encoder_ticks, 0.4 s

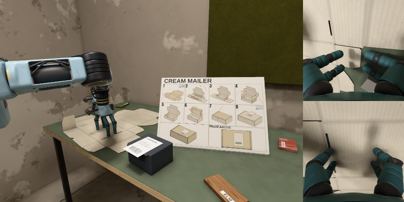R joints 94 22 -111 90 -86 71 156, 476 -59 16, 0 0 -100, -1 100 0, 90, tips 19 -53 131, 19 53 131, -19 53 131, -19 -52 131. L joints 88 34 -108 62 118 -65 -70, 581 181 12, -1 -35 -94, -1 94 -35, 39, tips 19 28 112, 19 -28 112, -19 -28 112, -19 28 113. Torso joints 615. Base. Camera 90 -826 374, 66 71 -26, 73 -69 -4
3123,2294,788,3067,1075,2856,3820,90,19,-53,131,19,53,131,-19,53,131,-19,-52,131,3051,2435,819,2756,3395,1310,1250,39,19,28,112,19,-28,112,-19,-28,112,-19,28,113,615,0,0,2048

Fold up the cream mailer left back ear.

3108,2298,783,3061,1069,2836,3813,76,19,-48,133,19,50,131,-19,51,132,-19,-46,133,3041,2402,817,2743,3385,1330,1271,40,19,29,112,19,-28,112,-19,-28,112,-19,29,113,614,0,0,2048
